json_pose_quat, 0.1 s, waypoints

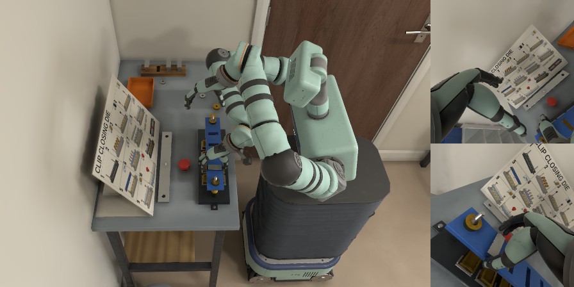R 428 79 108, 0 -1 -100, 100 -2 0, 59, tips 13 4 105, 20 74 105, 6 75 105. L 465 54 391, 0 0 -100, -100 0 0, 81, tips 13 10 103, 18 -89 104, 3 -90 105. Base. Camera 511 822 1195, -7 -61 -79, -100 4 5
{"right": {"position": [0.428, 0.079, 0.108], "rotation": [0.006, 0.713, 0.701, -0.005], "gripper": 0.059, "thumb": [0.013, 0.004, 0.105], "index": [0.020, 0.074, 0.105], "middle": [0.006, 0.075, 0.105]}, "left": {"position": [0.465, 0.054, 0.391], "rotation": [0.001, 0.707, -0.707, -0.001], "gripper": 0.081, "thumb": [0.013, 0.010, 0.103], "index": [0.018, -0.089, 0.104], "middle": [0.003, -0.090, 0.105]}, "base": [0.000, 0.000, 0.000]}

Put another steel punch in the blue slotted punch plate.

{"right": {"position": [0.428, 0.078, 0.132], "rotation": [0.002, 0.713, 0.701, -0.003], "gripper": 0.062, "thumb": [0.013, 0.002, 0.105], "index": [0.020, 0.076, 0.105], "middle": [0.006, 0.077, 0.105]}, "left": {"rotation": [0.000, 0.707, -0.707, -0.001]}}
